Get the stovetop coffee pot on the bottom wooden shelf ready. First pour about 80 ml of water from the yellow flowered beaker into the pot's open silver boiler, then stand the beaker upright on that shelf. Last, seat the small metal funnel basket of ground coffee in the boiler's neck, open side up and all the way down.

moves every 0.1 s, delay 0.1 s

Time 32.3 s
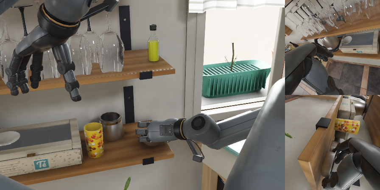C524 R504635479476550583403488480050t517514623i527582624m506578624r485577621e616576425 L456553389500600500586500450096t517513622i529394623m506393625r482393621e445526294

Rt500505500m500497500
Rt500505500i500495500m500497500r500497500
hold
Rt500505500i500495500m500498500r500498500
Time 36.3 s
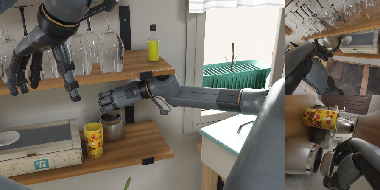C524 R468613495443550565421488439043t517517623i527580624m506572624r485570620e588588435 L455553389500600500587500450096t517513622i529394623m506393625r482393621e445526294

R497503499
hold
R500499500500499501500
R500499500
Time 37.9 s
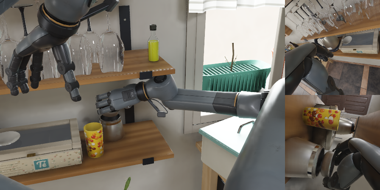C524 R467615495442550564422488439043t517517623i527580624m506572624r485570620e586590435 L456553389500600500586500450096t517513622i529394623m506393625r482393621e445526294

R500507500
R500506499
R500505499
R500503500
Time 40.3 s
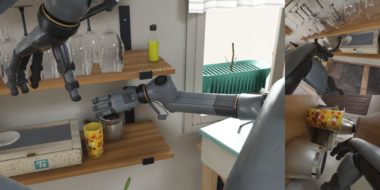C524 R469615494442550564422488439075t516501623i528593625m506593624r483593621e588590434 L455553389500600500586500450096t517513622i529394623m506393625r482393621e445526294

R521491499500498500500
R529495499499497499500t500497500i500502500m500503500r500503500
R535498499499496499500
R537500499499496499500t500497500i500503500m500503500r500503500e525502488
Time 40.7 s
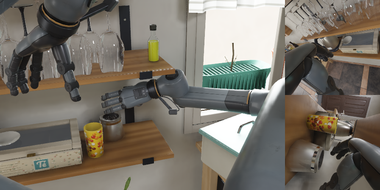C524 R480613493440551561424488436081t517498623i528595625m506596624r483596621e597587432 L455553389500600500586500450096t517513622i529394623m506393625r482393621e445526294

R537501498498495499500
R536500497498494499500t500497500i500503500m500503500r500503500
R534500497498494499500
R531500496498494499500t500498500i500502500m500502500r500502500
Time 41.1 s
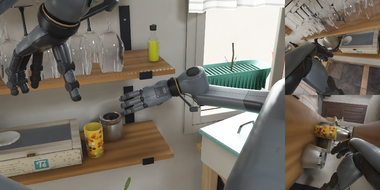C524 R495613491436553555430487430088t517495623i528599625m506599624r483599621e607587427 L456553389500600500586500450096t517513622i529394623m506393625r482393621e445526294

R528501496498493499500
R522502497499494499500
R517502499499496499500
R511501500
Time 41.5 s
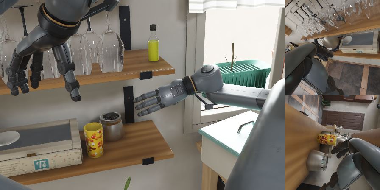C524 R505613490432555548436487425090t517494623i528600625m506600624r483600621e612586424 L456553389500600500586500450096t517513622i529394623m506393625r482393621e445526294

hold
R500500499500499500500
hold
R500500500
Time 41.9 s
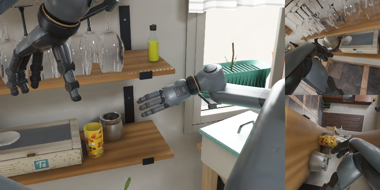C524 R506613489431555547437487424090t517494623i528600625m506600624r483600621e612586424 L455553388500600500586500450096t517513622i529394623m506393625r482393621e445526294

hold
hold
hold
hold
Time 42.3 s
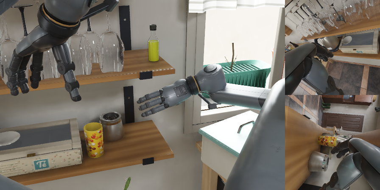C524 R507613490431555547437487424090t517494623i528600625m506600624r483600621e612586424 L456553389500600500586500450096t517513622i529394623m506393625r482393621e445526294

hold
hold
hold
hold
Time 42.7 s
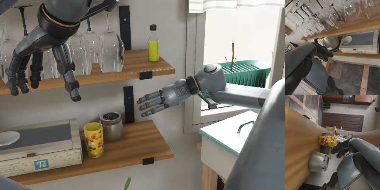C524 R506613490431555547437487424090t517494623i528600625m506600624r483600621e612586424 L456553389500600500586500450096t517513622i529394623m506393625r482393621e445526294

hold
hold
hold
hold
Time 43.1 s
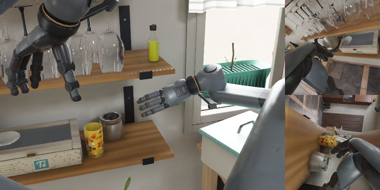C524 R506613490431555547437487424090t517494623i528600625m506600624r483600621e612586424 L456553389500600500586500450096t517513622i529394623m506393625r482393621e445526294

hold
hold
hold
hold
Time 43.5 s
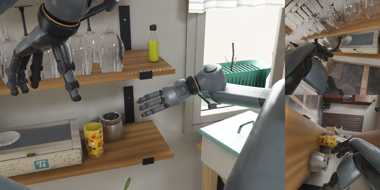C524 R506613490431555547437487424090t517494623i528600625m506600624r483600621e612586424 L456553389500600500586500450096t517513622i529394623m506393625r482393621e445526294

done
